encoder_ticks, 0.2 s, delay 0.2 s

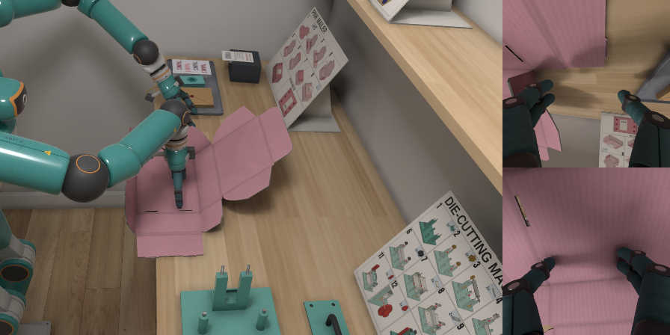R joints 80 25 -63 71 66 -87 -29, 544 -24 840, 9 1 -100, 3 100 2, 92, tips 0 -56 146, 12 54 147, -12 54 146. L joints 73 72 -77 101 60 -39 -39, 590 261 875, 58 -21 -79, 20 97 -11, 96, tips 0 57 146, 12 -56 147, -12 -56 147. Torso joints 471. Base. Camera 470 -1025 1723, 20 76 -62, 98 -15 13
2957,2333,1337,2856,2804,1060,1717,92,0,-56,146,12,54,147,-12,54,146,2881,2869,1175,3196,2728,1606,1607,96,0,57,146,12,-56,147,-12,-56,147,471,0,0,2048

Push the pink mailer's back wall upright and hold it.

2955,2326,1329,2848,2794,1065,1723,77,0,-51,146,12,50,148,-12,54,146,2876,2923,1155,3209,2858,1744,1389,99,0,59,146,12,-58,147,-12,-58,147,470,0,0,2048
